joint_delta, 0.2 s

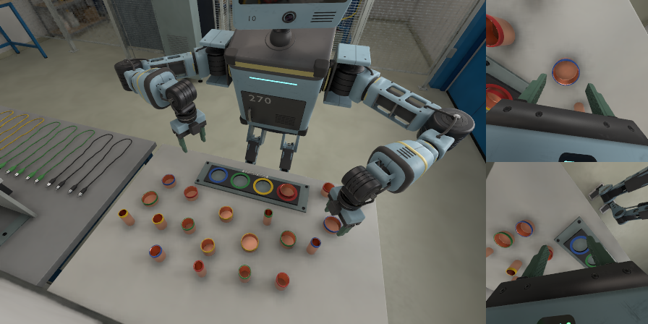R joints 109 58 -79 131 94 -97 12, 370 -236 157, 0 1 -100, -87 50 1, 72. L joints 110 58 -98 107 86 -80 -12, 476 307 60, 1 -1 -100, 87 49 0, 76. Torso joints 445. Base. Camera 876 118 727, -63 -20 -75, -30 95 0

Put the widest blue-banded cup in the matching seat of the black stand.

R505592489499499508408500 B500500500
